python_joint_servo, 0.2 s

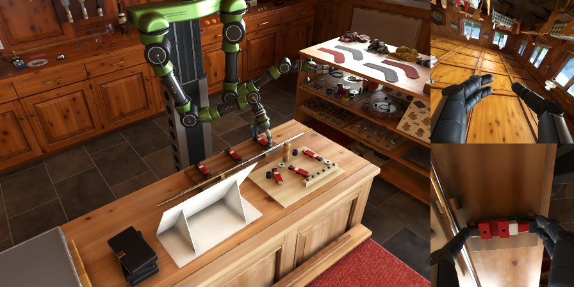R joints -59 11 97 -33 -86 -123, 381 168 921, 0 2 -100, -100 2 0, 111, tips 0 -64 146, 12 64 146, -12 65 147. L joints 51 -10 136 2 -38 -77, 456 544 1242, 97 19 13, -16 96 -21, 31, tips 0 25 146, 12 -24 147, -12 -24 147. Torso joints 690. Base. Camera 1492 -835 1967, -69 44 -58, 57 82 -6
right.servo_j([-1.032, 0.198, 1.697, -0.581, -1.499, -2.155])
right.gripper.move(0.111)
right.move_thumb(0.000, -0.064, 0.146)
right.move_index(0.012, 0.064, 0.146)
right.move_middle(-0.012, 0.065, 0.147)
left.servo_j([0.897, -0.176, 2.382, 0.035, -0.670, -1.349])
left.gripper.move(0.031)
left.move_thumb(0.000, 0.025, 0.146)
left.move_index(0.012, -0.024, 0.147)
left.move_middle(-0.012, -0.024, 0.147)
torso.move(0.690)
base.move(0.000, 0.000, 0.000)

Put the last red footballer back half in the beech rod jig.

right.servo_j([-1.033, 0.197, 1.691, -0.582, -1.493, -2.151])
right.move_thumb(0.000, -0.065, 0.146)
right.move_index(0.012, 0.065, 0.146)
right.move_middle(-0.012, 0.066, 0.147)
